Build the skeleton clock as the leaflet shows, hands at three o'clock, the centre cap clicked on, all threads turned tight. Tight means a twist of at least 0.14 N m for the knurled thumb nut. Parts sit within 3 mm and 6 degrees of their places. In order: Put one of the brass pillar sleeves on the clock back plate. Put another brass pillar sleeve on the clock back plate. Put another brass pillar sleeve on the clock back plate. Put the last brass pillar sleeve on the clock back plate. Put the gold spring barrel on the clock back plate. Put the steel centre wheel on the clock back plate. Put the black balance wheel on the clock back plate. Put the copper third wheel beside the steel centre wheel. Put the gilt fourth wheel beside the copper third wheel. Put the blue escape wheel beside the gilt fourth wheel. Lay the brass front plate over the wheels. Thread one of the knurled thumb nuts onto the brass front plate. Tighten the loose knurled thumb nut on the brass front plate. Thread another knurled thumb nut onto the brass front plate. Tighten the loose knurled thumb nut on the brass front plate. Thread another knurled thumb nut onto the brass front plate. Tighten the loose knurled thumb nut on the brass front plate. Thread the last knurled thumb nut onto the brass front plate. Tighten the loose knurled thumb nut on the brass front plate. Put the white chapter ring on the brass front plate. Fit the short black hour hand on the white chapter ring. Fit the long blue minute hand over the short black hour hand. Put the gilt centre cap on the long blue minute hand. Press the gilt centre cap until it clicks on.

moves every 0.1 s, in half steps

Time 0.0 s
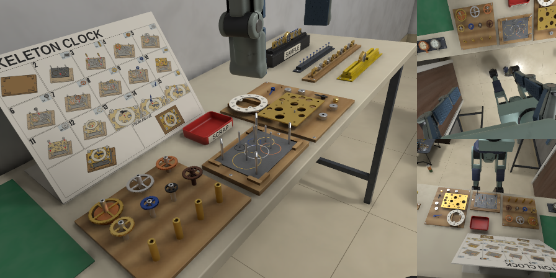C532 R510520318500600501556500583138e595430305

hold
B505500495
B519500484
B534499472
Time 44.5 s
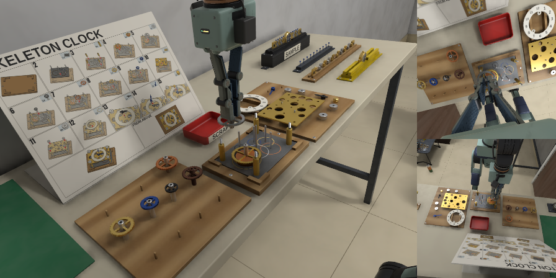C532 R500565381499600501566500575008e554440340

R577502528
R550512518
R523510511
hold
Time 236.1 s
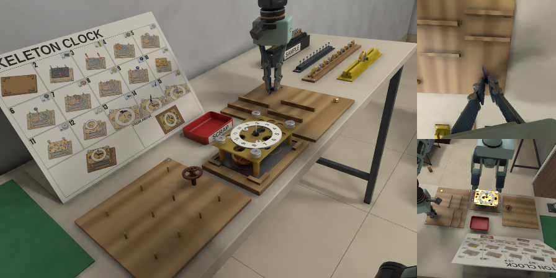C532 R532591464501600501408500540011e569481395

hold
hold
R500498500500500502497
R500484500500500502497
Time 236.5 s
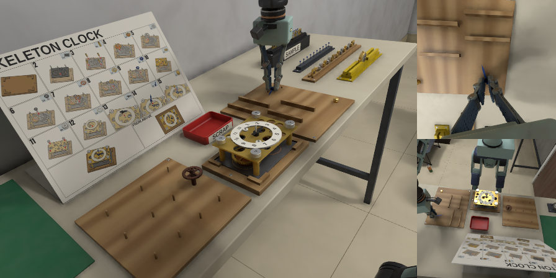C532 R532591464500600501408499540010e569481395

R499470494500504500497
R490460467500524500497
R480458435500544500497
R474462412498558500497
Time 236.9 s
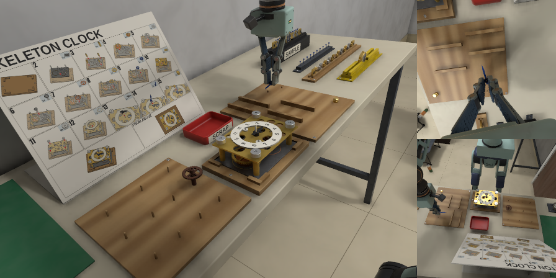C532 R529583455500600502420499560010e568471389

R474468402498566500497
R474472402498568498497
R472474402498568498497
R470478398498568500497
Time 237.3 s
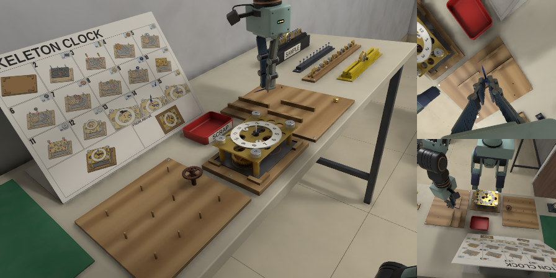C532 R523577433500600501460499592010e563456375

R472480398498568500500
R472480402498568500500
R470482400498570500497
R472484400498570500500
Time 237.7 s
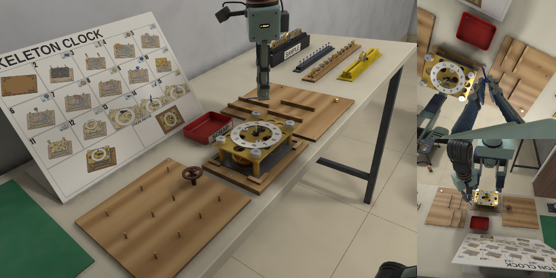C532 R517573410500600501511499599010e559446359

R472486400500570500500
R470490398500570500500
R471494404498564500500
R479504427498550500500
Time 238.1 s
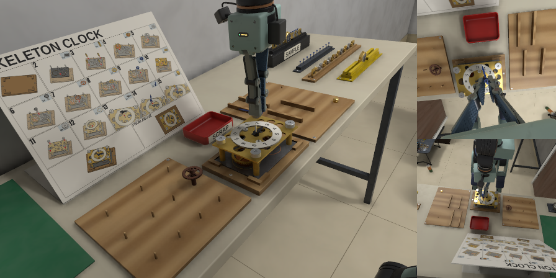C532 R511571389500600501557499582010e556440345

R486512452498536500500
R494510479498518500500
R499504494
R500500500500500502497
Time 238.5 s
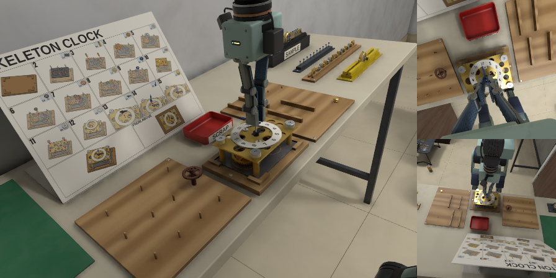C532 R510572385500600501566499575010e555440342

hold
R500500500500500500500
hold
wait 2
R500502500
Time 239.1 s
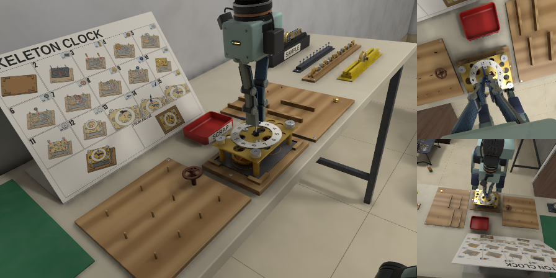C532 R510572385500600501566499575010e555440342

R500504500498502500500
R500508500
R500510500500500500500
R502512500
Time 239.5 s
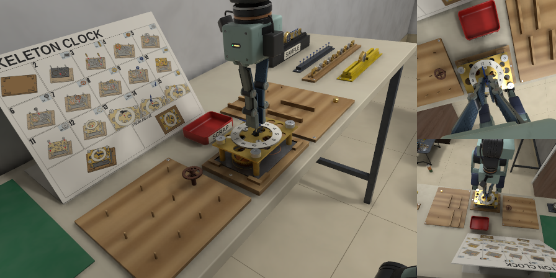C532 R510574385500600500567500574010e554441343

R500514500
R500514500
R500512500
hold
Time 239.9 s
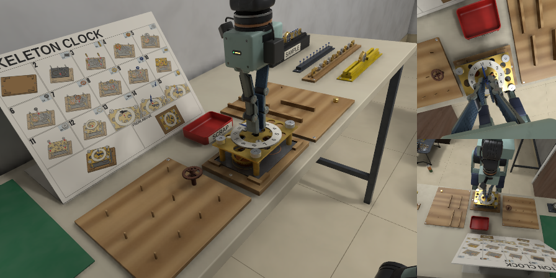C532 R510577385500600500567500574010e553442344

R500502500
hold
hold
R500500500500500500507
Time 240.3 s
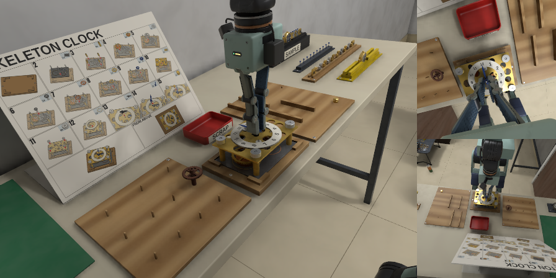C532 R510577385500600500567500574010e553442344

hold
hold
hold
R500494500
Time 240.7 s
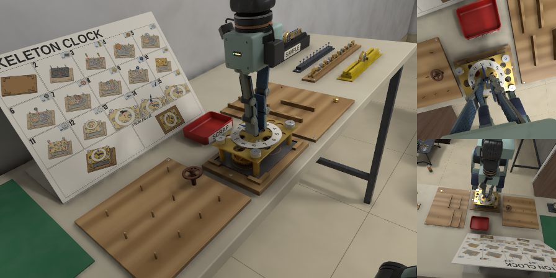C532 R510577385500600500567500574018e553442344

R500482500500498500500
R514474514500498500507
R538474535
R560484554
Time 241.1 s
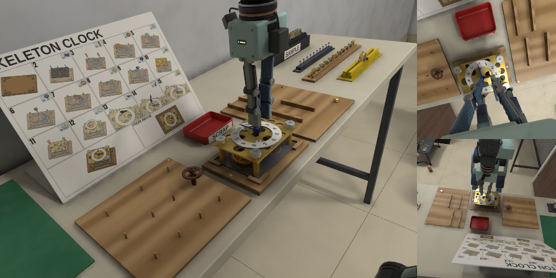C532 R513572388500600501566500575025e557440344

R573496561
R579504566
R577510566
R577514566
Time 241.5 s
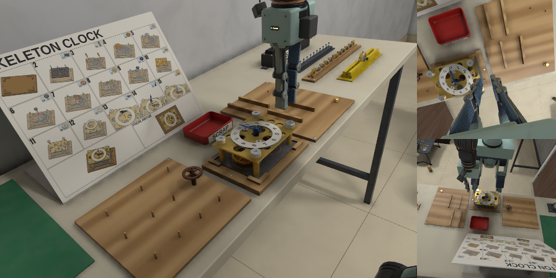C532 R528572400500600500566500575025e562440350

R577516566
R577516566
R575518566
R577522566
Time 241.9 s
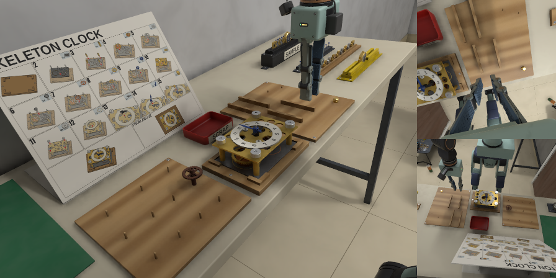C532 R547576417500600500566500575025e567444359

R575524564502500500500
R573524563
R571528561e516530546
R560530552
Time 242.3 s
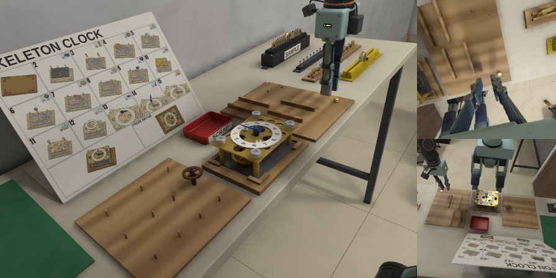C532 R563582431500600500566500575025e572450370

R540530535
R522522521
R509512507
hold
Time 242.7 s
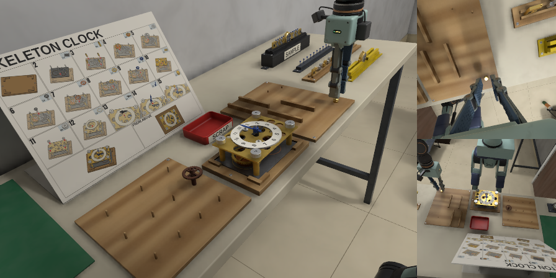C532 R569587436500600500566500575025e573454375

hold
hold
R498516502
R496530501500500500484
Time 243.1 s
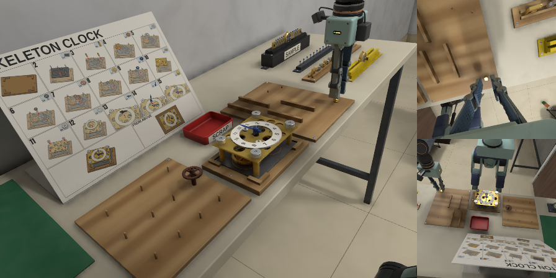C532 R569588436500600501566500575025e573454376

R498524500
R500508500
hold
hold
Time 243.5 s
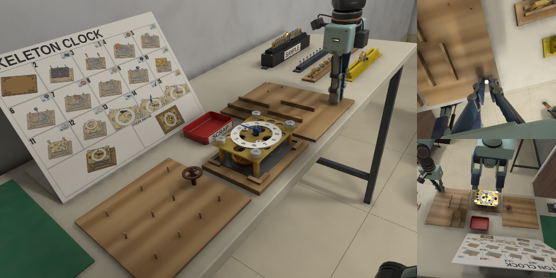C532 R569591436500600501566500575012e573456377

hold
R500496500500500500496
R500484500
R495470495
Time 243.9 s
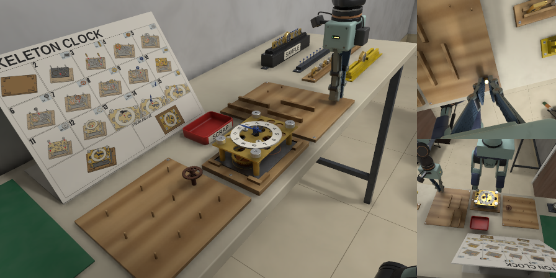C532 R569589436500600501566500575012e573455377

R474462479
R451458458
R436462444
R427468439
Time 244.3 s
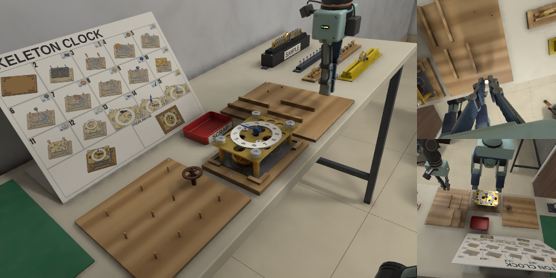C532 R557580426500600501566499575012e570448367

R425474436
R425476434
R425478434
R425480436
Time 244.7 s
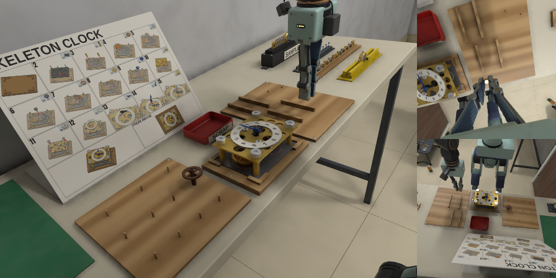C532 R541575412500600501566499575012e564443356

R425482436498500500500
R425482434
R425484436
R425486436
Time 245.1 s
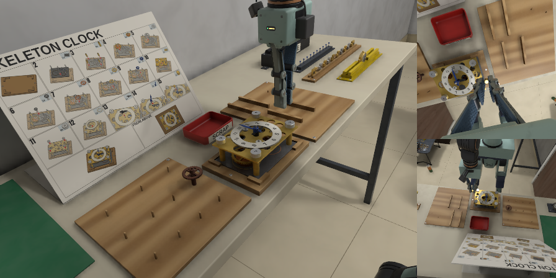C532 R524572398500600501566499575012e560440347

R425490434
R429494439
R445504455
R465512472
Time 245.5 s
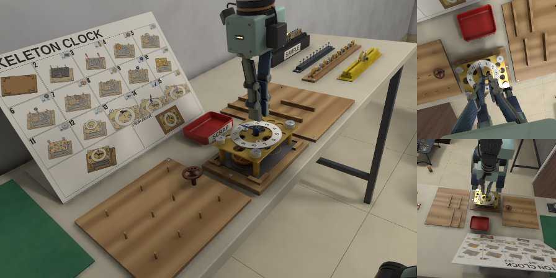C532 R511571386501600501566499575012e556440342

R484510486
hold
hold
hold
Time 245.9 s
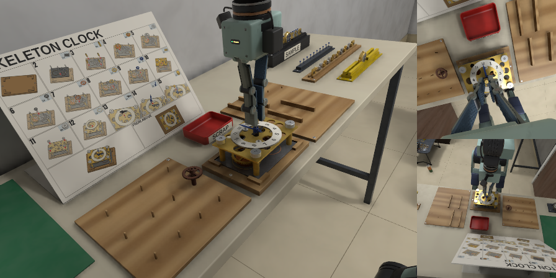C532 R509572385500600500566500575012e555440342

R502504502502500500500
R500506502
R500508500502500502500
R500508500
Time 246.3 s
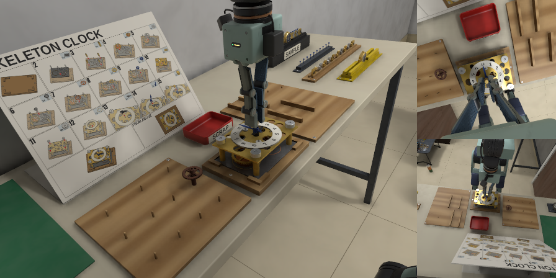C532 R509573385499600502566499575012e554440342

R502508500
R500506502
hold
hold
R500502500500500500510
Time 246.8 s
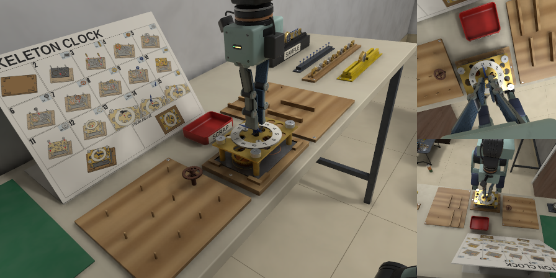C532 R509574385499600502566500575012e554441342

R500502500500500500509
hold
hold
R500494500500498498500
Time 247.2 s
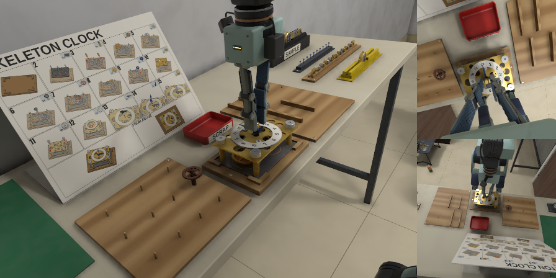C532 R509574385499600502566500575021e554441342

R500482500
R500478500498498498500
hold
hold
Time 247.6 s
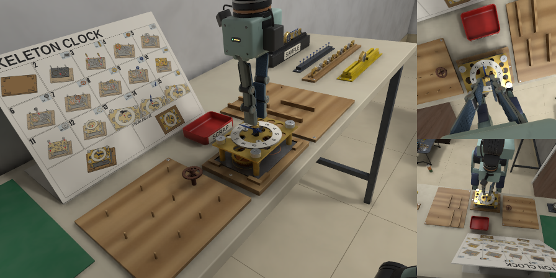C532 R510571385500600501565499576021e555440341

hold
R500500500500500500479
hold
hold
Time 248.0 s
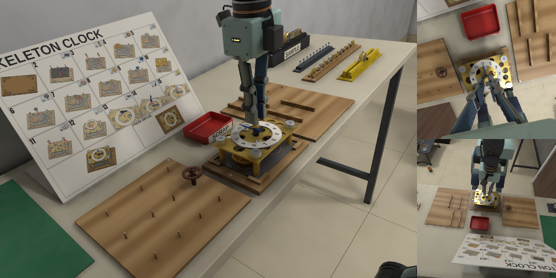C532 R510571385500600501565499576010e555440341

hold
hold
hold
R500502500
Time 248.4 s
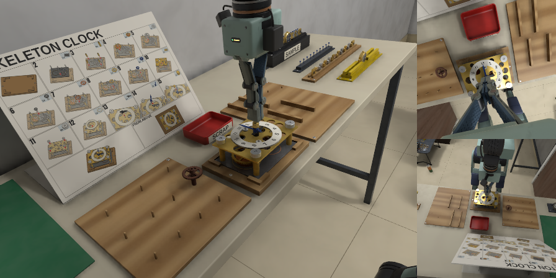C532 R510571385500600501565499576000e555440341

R500508500
R500512500
R500514500
R500514498
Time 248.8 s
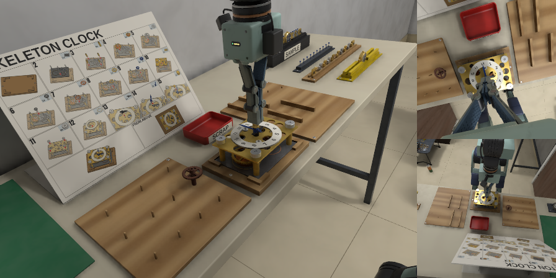C532 R509573385500600501565499576000e554440342

R500518498
R500522498
R500528500
R500530500
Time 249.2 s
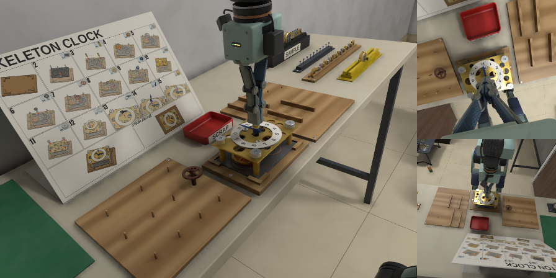C532 R509573385500600501565499576000e554441342

hold
hold
R500512500
R500498500500500500515
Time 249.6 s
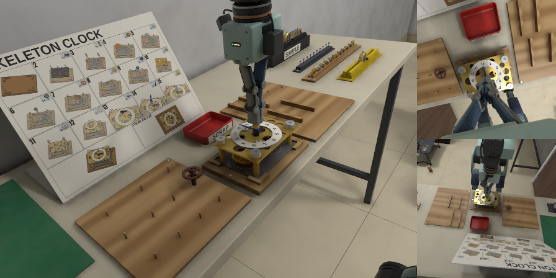C532 R509573385500600501565499576000e554441342

R500494500
hold
hold
hold
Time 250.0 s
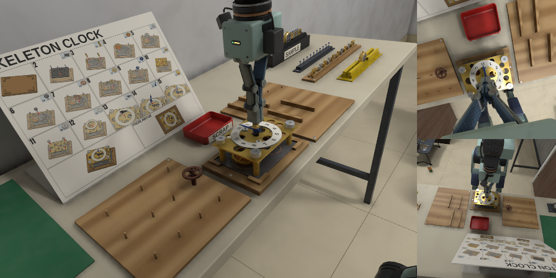C532 R509572385500600501565499576000e555440342

hold
hold
hold
hold
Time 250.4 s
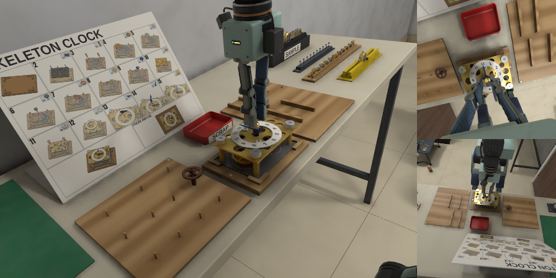C532 R509572385500600501565499576021e555440342

R500510500
R500516500500500500488
R500512500
hold
